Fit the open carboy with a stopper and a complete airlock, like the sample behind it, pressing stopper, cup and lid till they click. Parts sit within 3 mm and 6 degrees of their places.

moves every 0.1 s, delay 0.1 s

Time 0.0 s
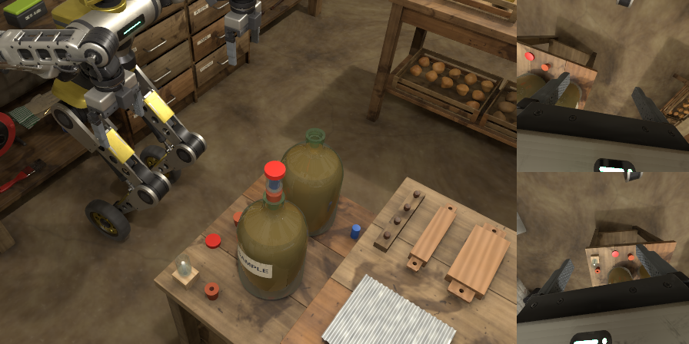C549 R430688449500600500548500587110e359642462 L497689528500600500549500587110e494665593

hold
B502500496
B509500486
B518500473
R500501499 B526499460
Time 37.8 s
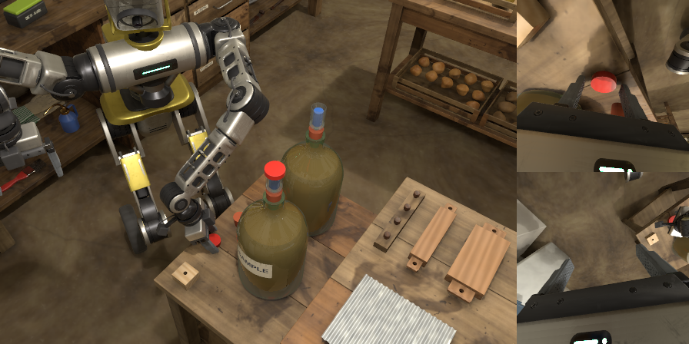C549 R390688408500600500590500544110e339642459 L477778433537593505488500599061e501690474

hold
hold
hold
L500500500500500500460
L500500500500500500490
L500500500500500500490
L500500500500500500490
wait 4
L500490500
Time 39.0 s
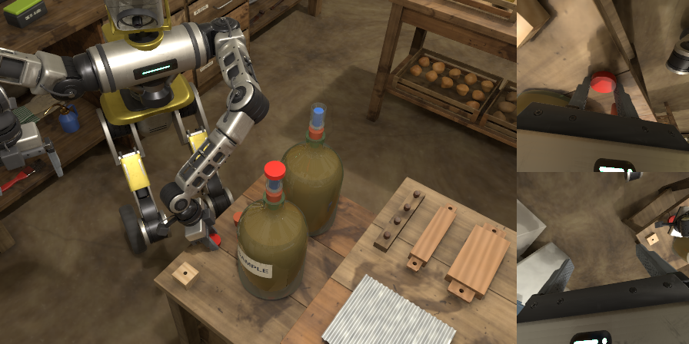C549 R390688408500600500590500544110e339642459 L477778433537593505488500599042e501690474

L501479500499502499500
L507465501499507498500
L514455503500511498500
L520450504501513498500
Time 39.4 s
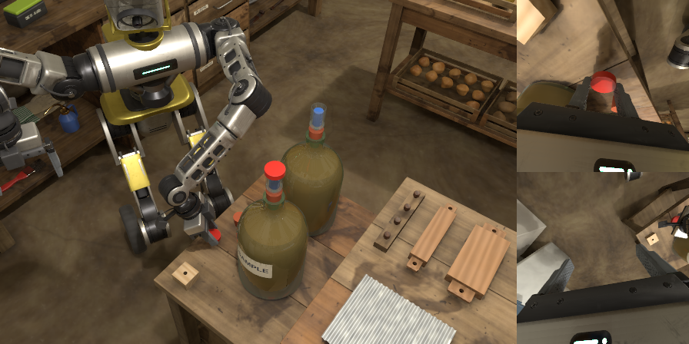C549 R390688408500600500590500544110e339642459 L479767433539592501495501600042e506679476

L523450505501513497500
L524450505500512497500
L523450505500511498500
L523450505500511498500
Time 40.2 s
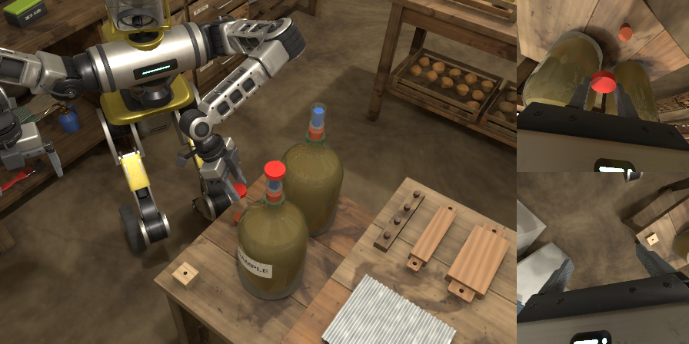C549 R390688408500600500590500544110e339642459 L498724438542590487529501596042e525653497

L523450506500508500500
L522450506500507500500
L523451507501507500500
L524452508501506500500
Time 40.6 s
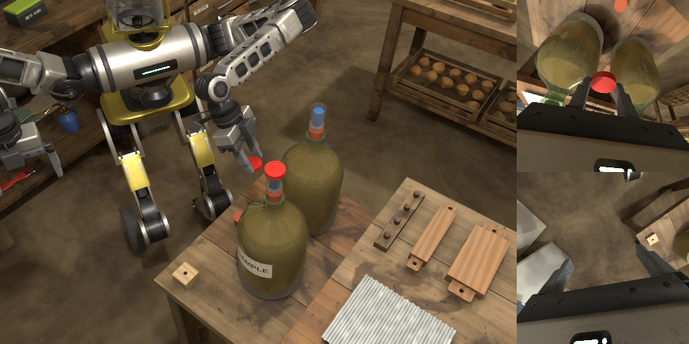C549 R390688408500600500590500544110e339642459 L507703442540590482540501591042e531646509

L526453509501505500500
L528454511500505500500e509491526
L530456512500505501500e508493525
L533460514501504501500e509496523
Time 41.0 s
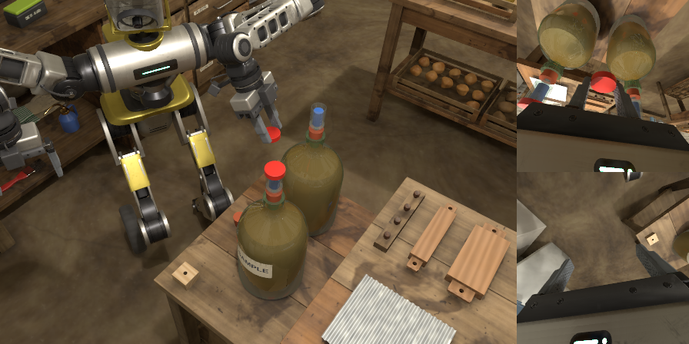C549 R390688408500600500590500544110e339642459 L519683446538590479548500588042e535643521

L537465515502503501500e510499521
L541474518502502502500e512503522
L542483519501502502500
L533497515501501501500
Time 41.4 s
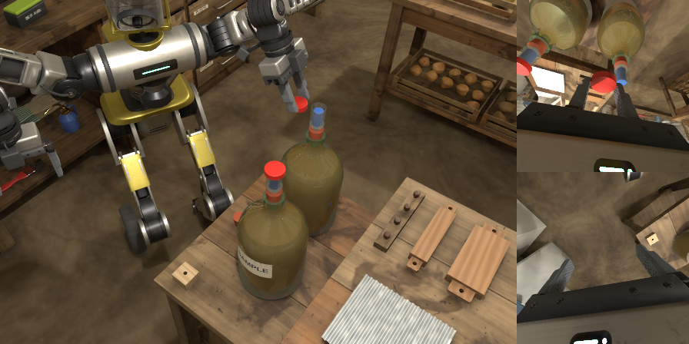C549 R390688408500600500590500544110e339642459 L532670453534592479552500586042e538643528

L521506509
L510508504501500500500
hold
hold
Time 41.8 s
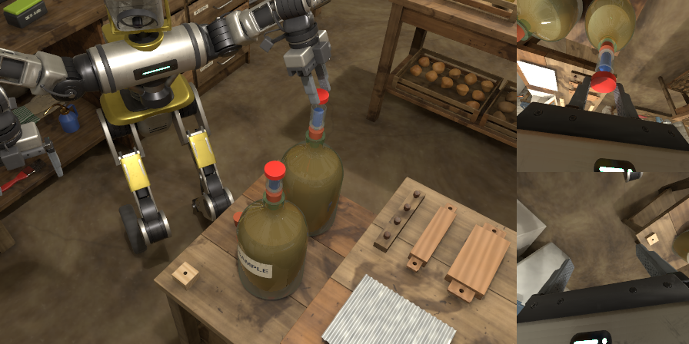C549 R390688408500600500590500544110e339642459 L542670458533592480553500585042e542647533

hold
hold
L500505499
L500511498500500501500
L501514498
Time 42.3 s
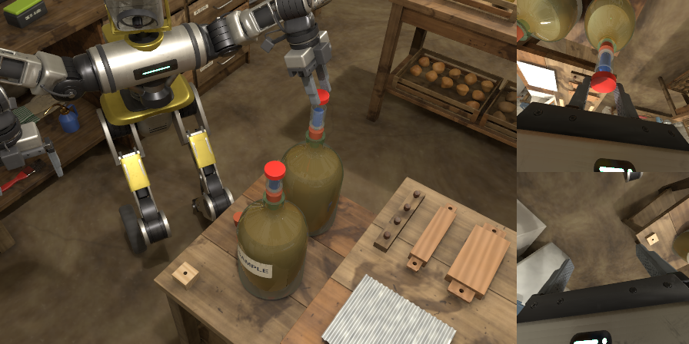C549 R390688408500600500590500544110e339642459 L542672457533592480553500585042e543648533

L501514500
L500511500
L500509500500500501513
L500505500
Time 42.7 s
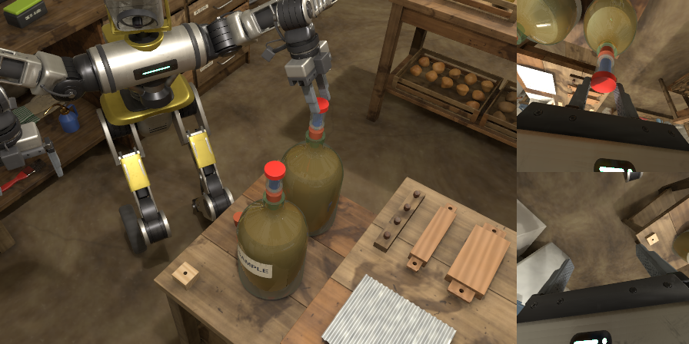C549 R390688408500600500590500544110e339642459 L543677457532593480553500585042e544649534

hold
hold
hold
hold
L501492499
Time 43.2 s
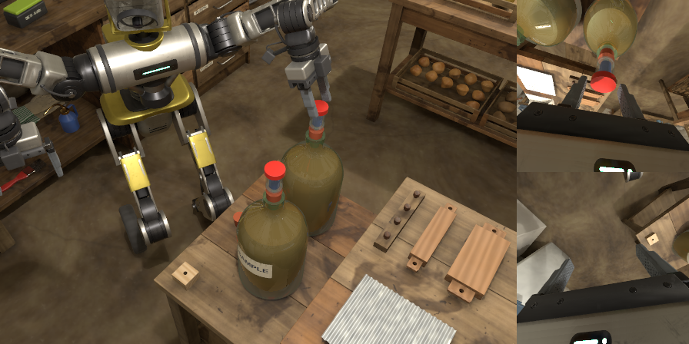C549 R390688408500600500590500544110e339642459 L543678457531593480552501585055e544650534

L503485498500500500460
L502488498500500499460
L501496499500500499460
L501500500500500500485
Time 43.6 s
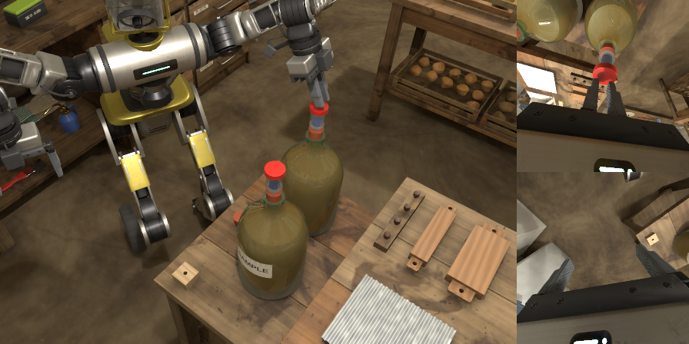C549 R390688408500600500590500544110e339642459 L543674456532593480553500585003e543648533

hold
L500500500
hold
L500503500
L500507500
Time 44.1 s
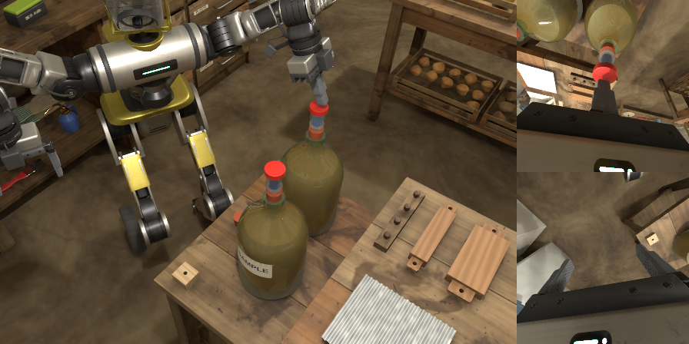C549 R390688408500600500590500544110e339642459 L543674457531593480552501585000e543649533

L500509500501500500500
L501509499502500500500
L501509499502500501500
L501511499502500501500
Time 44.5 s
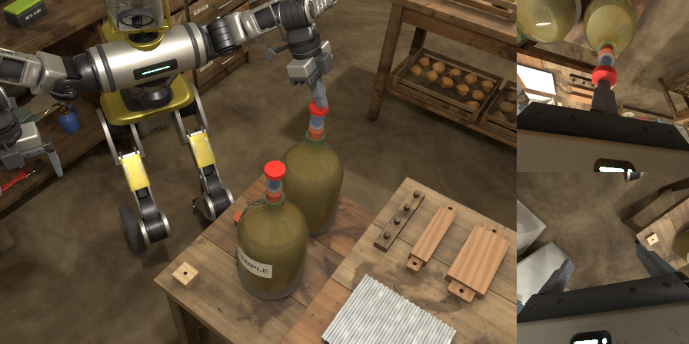C549 R389687408500600500590500544110e339642459 L543676457532593481552500585000e544649533

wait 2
L501508499
L501505499500500501500e499498502
L500502499e499498503
L500499500499500500500
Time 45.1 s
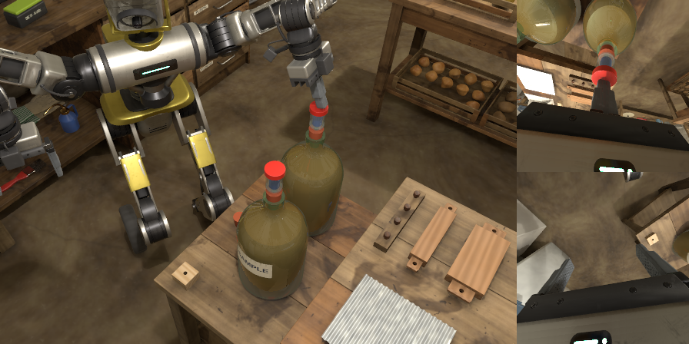C549 R390688408500600500590500544110e339643459 L543676457531593481552500585000e543649533

L500494500
L499489501499500499525
L494489504
L488493507500500499540
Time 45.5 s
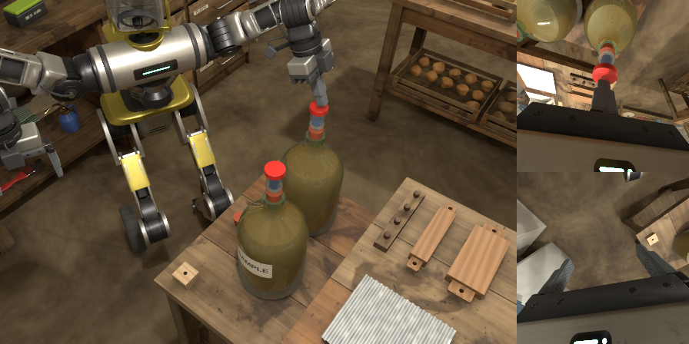C549 R390688408500600500590500544110e339642459 L543674457532593480552500585000e543648533

L478493512500502498523
L470491516498504497530
L467490518497505496500
L468491517497505496500
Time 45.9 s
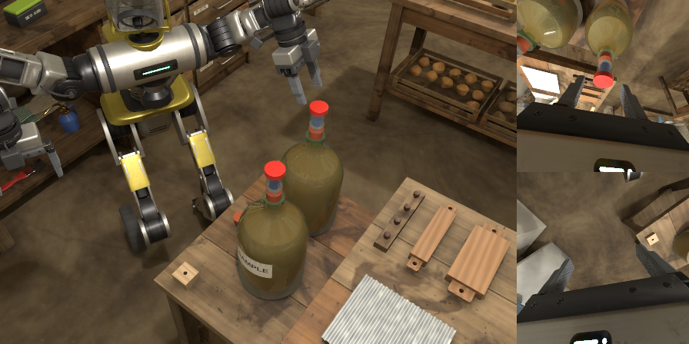C549 R390688408500600500590500544110e339642459 L535670461534591478555500584070e542646535

L474493513498504497500
L482495508498503498500
L491498504e497495504
hold
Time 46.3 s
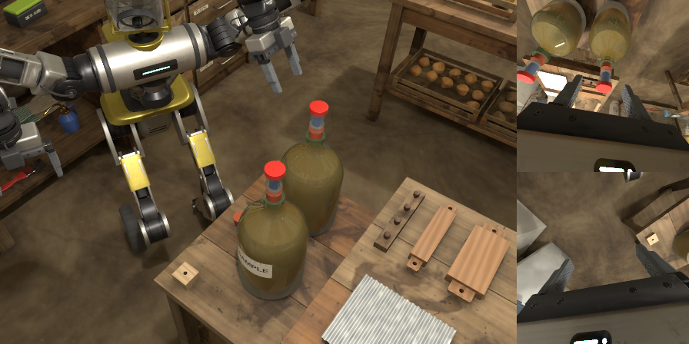C549 R390688408500600500590500544110e339642459 L523667466537589472560500580070e540643538

hold
hold
hold
hold
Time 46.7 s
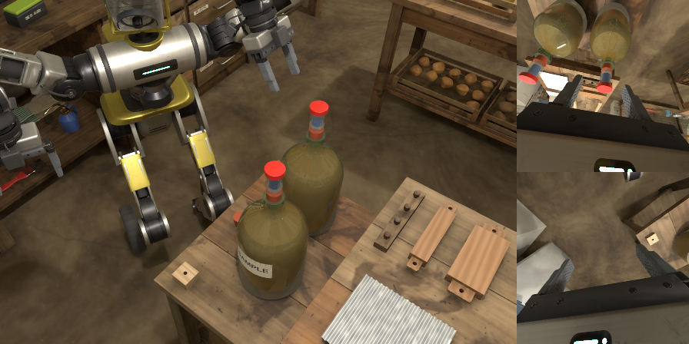C549 R390688408500600500590500544110e339642459 L523667467537589472560500580070e540642539

hold
hold
hold
hold
